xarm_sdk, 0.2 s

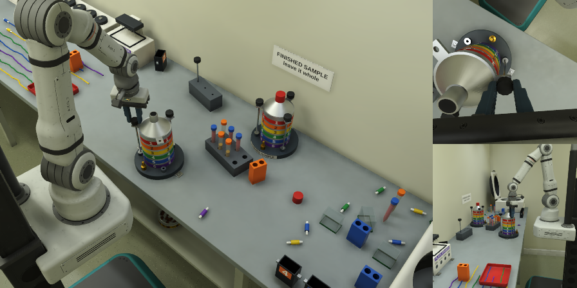R 350 139 194, 2 1 -100, -64 77 -1, 25. Base. Camera -170 -842 1203, 46 51 -72, 75 -67 0
arm.set_servo_cartesian([349.7, 138.7, 193.8, -179.5, 1.3, -140.4])
arm.set_gripper_position(193)
base.move(0.0, 0.0, 0.0)

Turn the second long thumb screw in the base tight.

arm.set_servo_cartesian([349.7, 138.7, 193.6, -179.5, 1.3, -141.4])
arm.set_gripper_position(117)
base.move(0.1, 0.0, 0.0)
